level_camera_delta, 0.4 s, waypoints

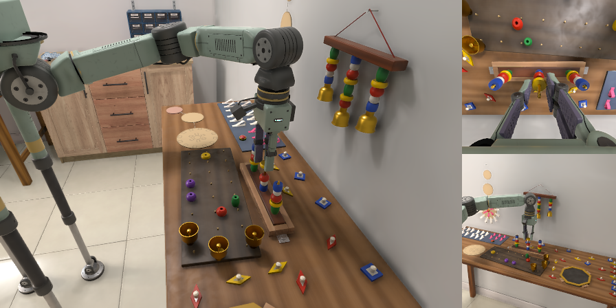R 87 355 526, 0 100 0, -22 0 98, 27. Base. Camera 468, 1 54 84, 100 -1 0

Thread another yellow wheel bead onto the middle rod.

R500523500500500500515 B500500500
